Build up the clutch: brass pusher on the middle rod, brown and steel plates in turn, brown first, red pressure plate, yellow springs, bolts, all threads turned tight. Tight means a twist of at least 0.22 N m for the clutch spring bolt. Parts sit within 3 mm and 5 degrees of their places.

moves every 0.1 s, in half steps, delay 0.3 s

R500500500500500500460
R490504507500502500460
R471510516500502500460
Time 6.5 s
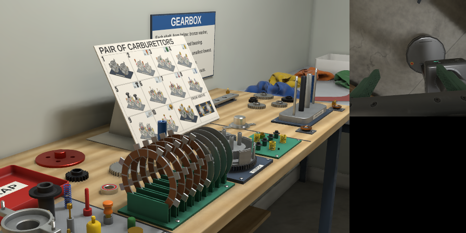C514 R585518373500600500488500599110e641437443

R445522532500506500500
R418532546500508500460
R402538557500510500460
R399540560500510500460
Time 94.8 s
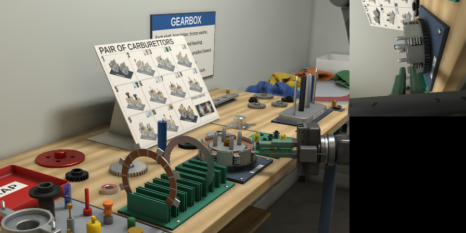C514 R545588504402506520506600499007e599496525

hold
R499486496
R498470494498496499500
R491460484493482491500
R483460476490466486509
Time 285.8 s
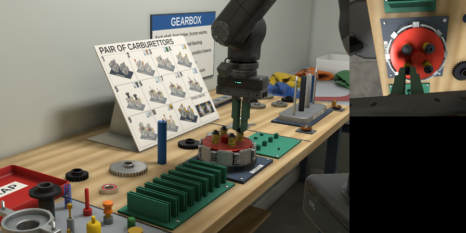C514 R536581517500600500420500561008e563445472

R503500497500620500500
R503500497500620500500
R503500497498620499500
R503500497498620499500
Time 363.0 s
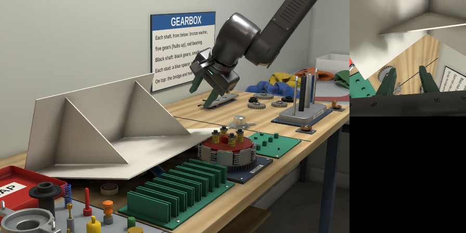C514 R513568541467575558435438543043e587453515

R487502375489484520500
R489524403490484515500
R491548438491486511500
R494552473493492506500
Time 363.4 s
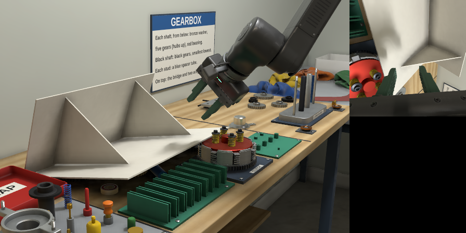C514 R510568516452573549439432540043e590453504

R498544492
R499528502498500501500
R501514504
R501504504
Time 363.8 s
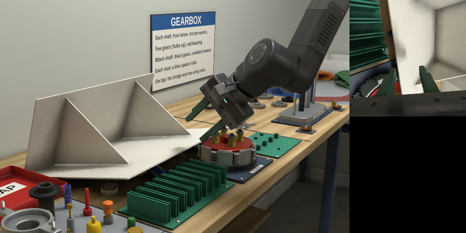C514 R508577500441571540441429539043e586458498

hold
hold
hold
hold
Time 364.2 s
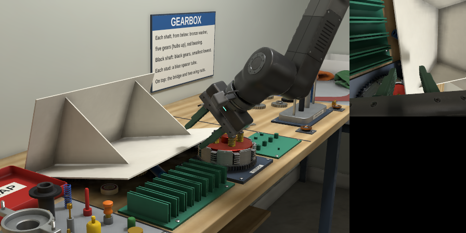C514 R508580500441571540441429539043e583460497

hold
R504498505
hold
R501500504
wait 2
R499502504
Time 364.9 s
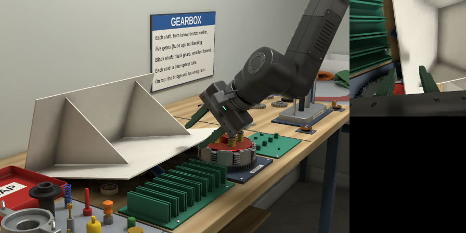C514 R508580501441571540441429539043e583460497

R494508508
R485516513
R480524516
R478526519
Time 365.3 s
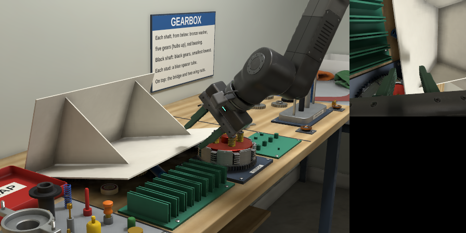C514 R508581501442571540441429539043e582460498

R478524519
R482520516
R483512513
R488498510
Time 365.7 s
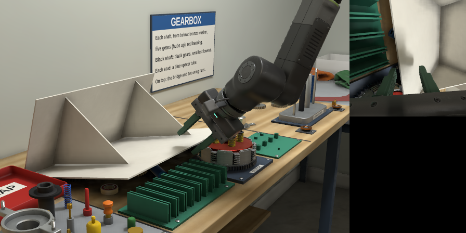C514 R503586504442571540441429539043e576464499

R494484508
R496472507
R494464508
R490454509
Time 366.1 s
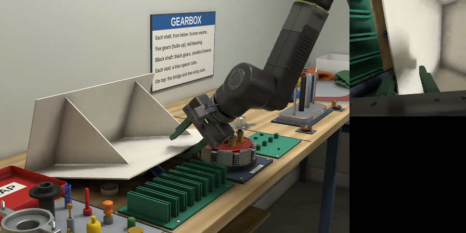C514 R499589507442571540441429539043e572467500

R488446510
R485442513
R482442516
R478442517
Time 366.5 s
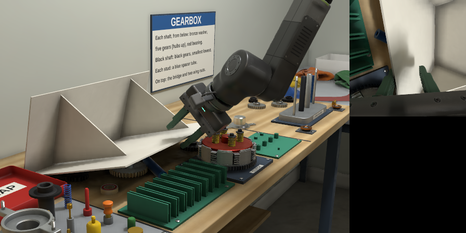C514 R498581508442571539441429539043e576463502

R476442517
R474444520
R475448522
R476454519
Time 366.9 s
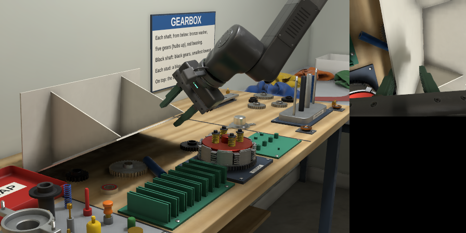C514 R493569511442571539441430539043e582458505

R482464516
R488476510
R495486505
hold
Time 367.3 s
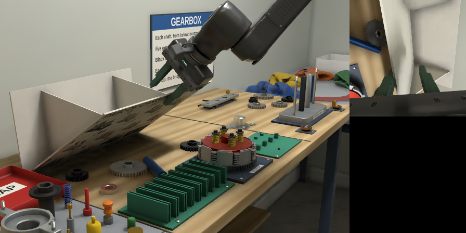C514 R487558515442571539441430539043e586455508

R501496502
R502498501501500502460
R502498501500500500460
R502498501500500500460
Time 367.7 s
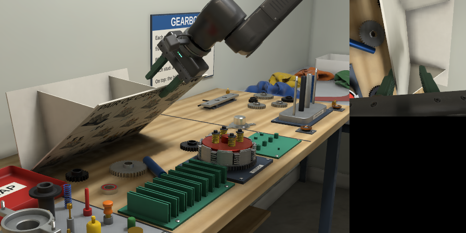C514 R485555516442571539441429539043e586454509

hold
hold
R502498501498500501477
hold
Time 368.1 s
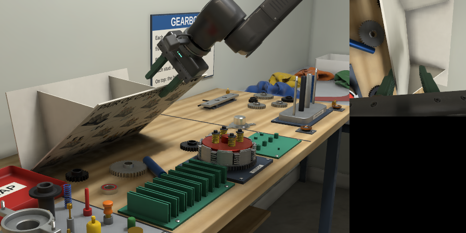C514 R485555516442571540441429539043e586454509

hold
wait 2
R499494504498500499500
R494488508495500495500
R485478515491502492500
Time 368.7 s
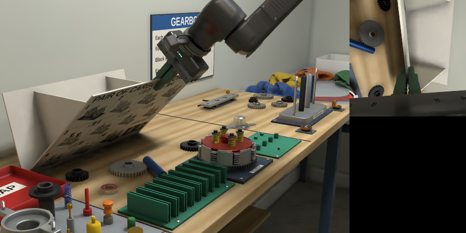C514 R485555516441571540441429539002e586454509

R476470519490502486500
R468462526487502483500
R465458529485502484500
R467454530485502484500
